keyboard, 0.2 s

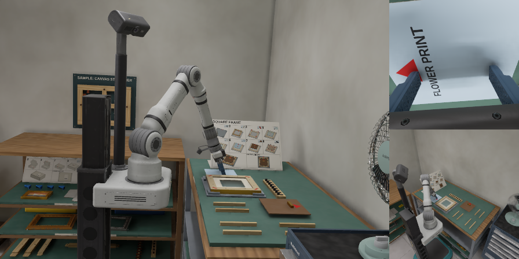R 179 537 1941, 35 94 3, -8 0 100, 90. Base. Camera 567, 1 16 99, 100 -5 0

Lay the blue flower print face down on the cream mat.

> a36 s3
